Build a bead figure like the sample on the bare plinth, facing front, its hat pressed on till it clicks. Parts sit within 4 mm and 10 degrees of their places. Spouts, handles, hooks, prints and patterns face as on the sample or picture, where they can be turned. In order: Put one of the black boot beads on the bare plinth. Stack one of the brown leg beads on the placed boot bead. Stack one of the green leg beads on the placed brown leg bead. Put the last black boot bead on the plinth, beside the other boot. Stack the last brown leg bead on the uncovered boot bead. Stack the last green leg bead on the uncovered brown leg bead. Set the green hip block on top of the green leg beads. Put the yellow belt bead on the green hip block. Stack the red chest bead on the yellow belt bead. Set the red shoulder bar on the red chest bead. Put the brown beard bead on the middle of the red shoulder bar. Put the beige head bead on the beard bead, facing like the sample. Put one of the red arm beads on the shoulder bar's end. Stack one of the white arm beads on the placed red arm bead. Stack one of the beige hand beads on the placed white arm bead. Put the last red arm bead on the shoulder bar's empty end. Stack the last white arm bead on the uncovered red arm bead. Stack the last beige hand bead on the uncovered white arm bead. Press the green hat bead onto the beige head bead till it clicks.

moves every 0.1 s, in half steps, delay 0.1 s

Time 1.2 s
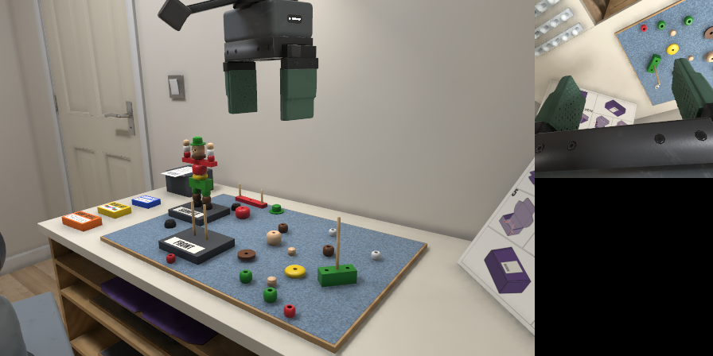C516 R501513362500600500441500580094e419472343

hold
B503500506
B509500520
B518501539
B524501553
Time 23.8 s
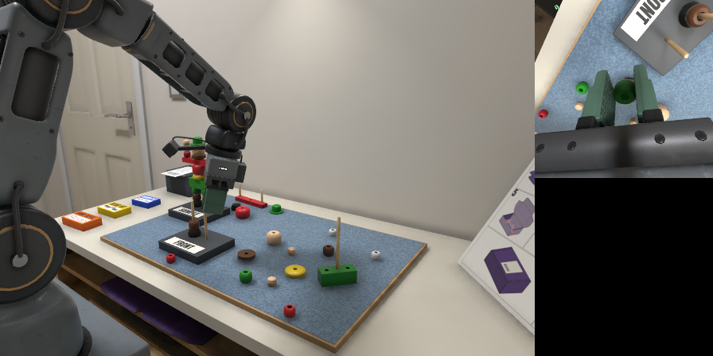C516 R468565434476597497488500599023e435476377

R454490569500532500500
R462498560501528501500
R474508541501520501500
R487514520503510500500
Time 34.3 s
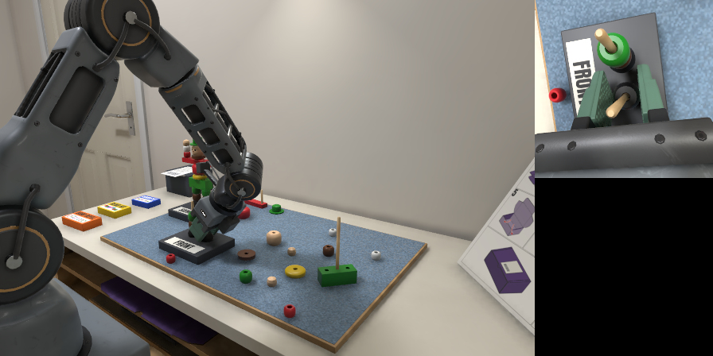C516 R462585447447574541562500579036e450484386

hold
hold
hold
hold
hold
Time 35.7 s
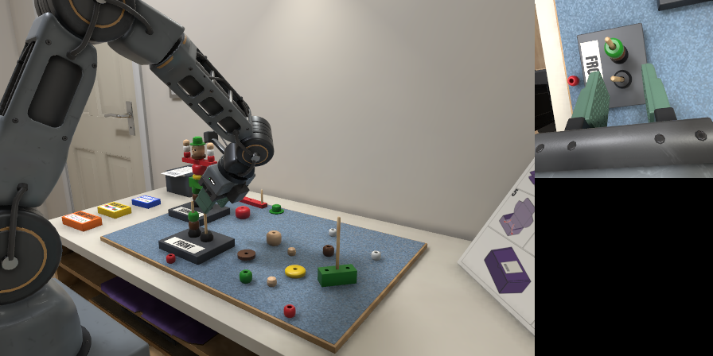C516 R473566445448574542562500578037e447480379

R601500483500504500500
R601514483500504500500
R603522485500504500500
R600526485500504500500
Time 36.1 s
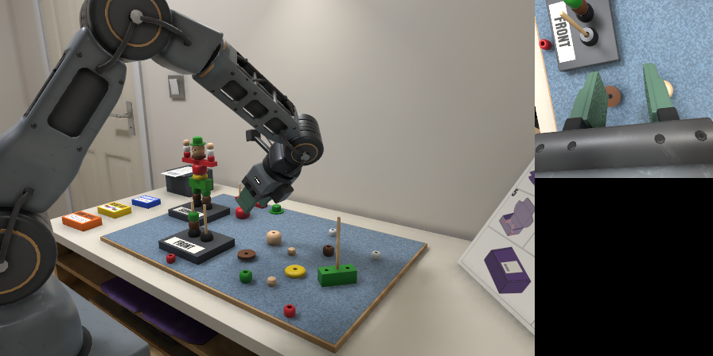C516 R495568441449574543565500576040e460487381

R600532485500504500500
R598536486500504500500
R593538487500504500500
R581540487
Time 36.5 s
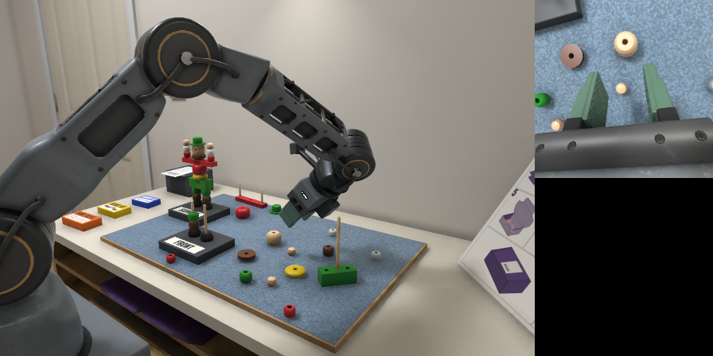C516 R517576437449574544567501575040e475500382

R568540491501504499500
R545532495
R522522496
R508512500
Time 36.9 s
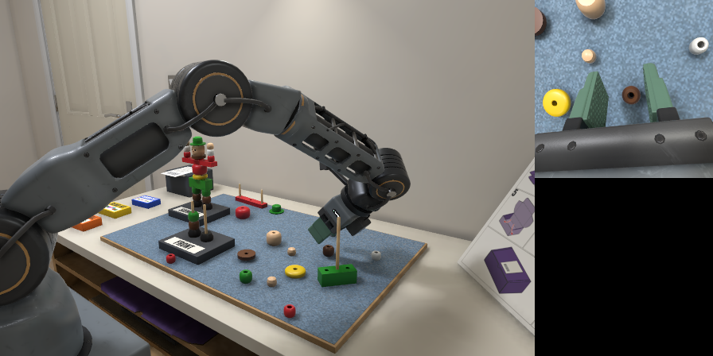C516 R528582436450574546568500574040e482510382

hold
hold
hold
R500508500
R499518501
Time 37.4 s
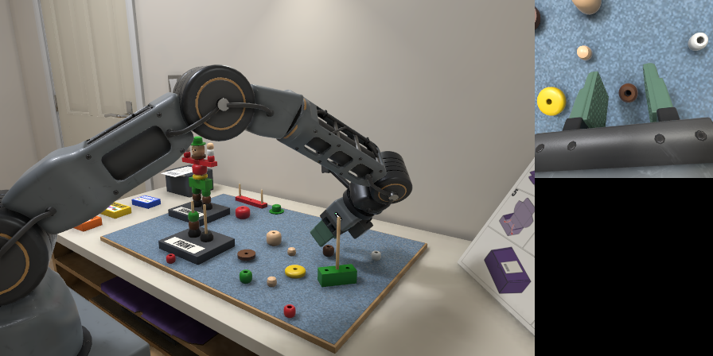C516 R528583436451574546568500573040e482511382

R499526501
R500528500500500500479
R500522500
R500512500
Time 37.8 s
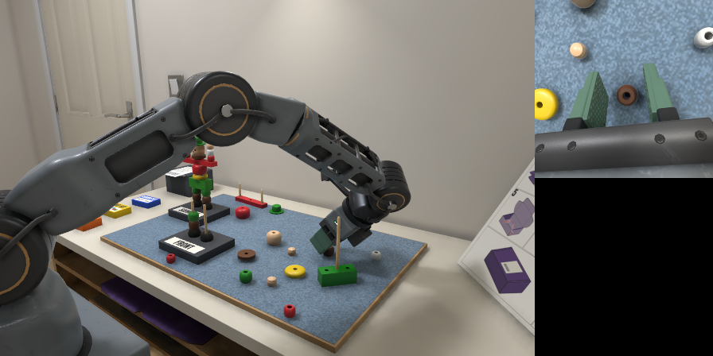C516 R528589436451574546568500573040e484514383

R500504500
hold
hold
hold
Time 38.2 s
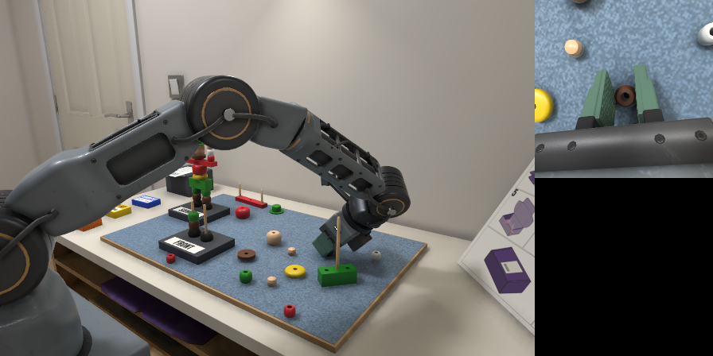C516 R528590436451574546568500573023e484514383

hold
R496484502
R486466501
R462448503500498500500
R438440506500496500500
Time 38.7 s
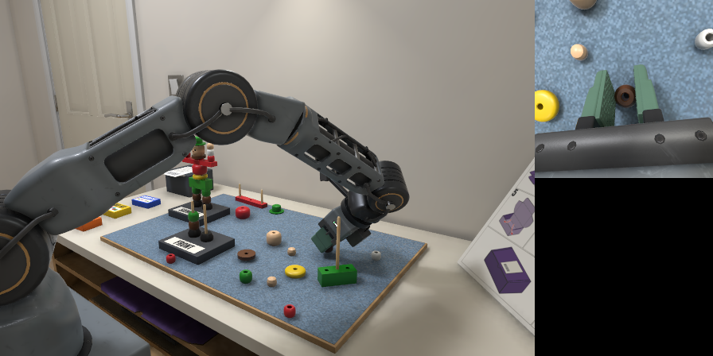C516 R525585436451574546568500573023e480507382

R420444508499496501500
R411454509499496501500
R407460510500496500500
R404464511500496500500
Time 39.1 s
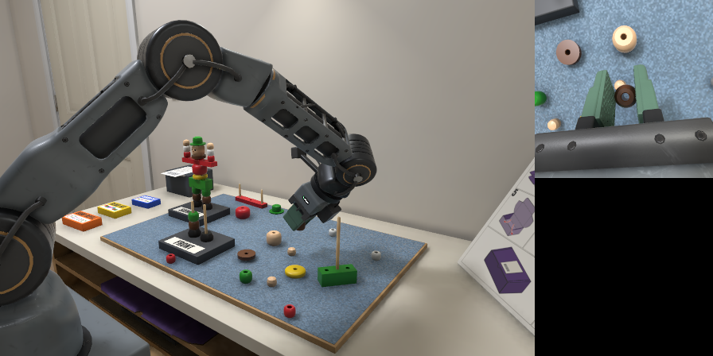C516 R507573438450574544566500575023e466492381

R404470511500496500500
R404472511500496503500
R400474509500496503500
R404478508500496500500
